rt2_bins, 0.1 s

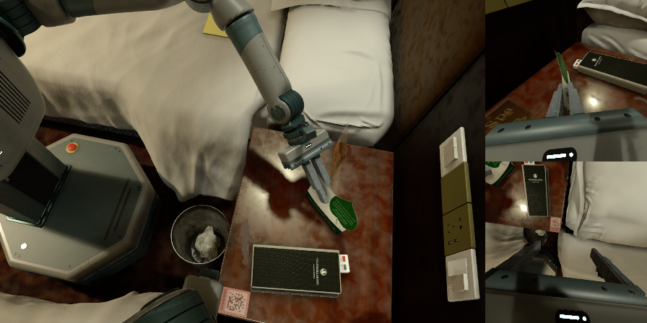R 654 -308 299, 0 0 -100, 0 -100 0, 128. L 870 55 79, 58 -58 -57, -70 -71 0, 12. Camera 706 -283 904, -8 43 -90, 98 21 1

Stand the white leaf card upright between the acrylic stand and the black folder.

0 128 128 128 128 128 128 0 128 128 128 128 128 128 160
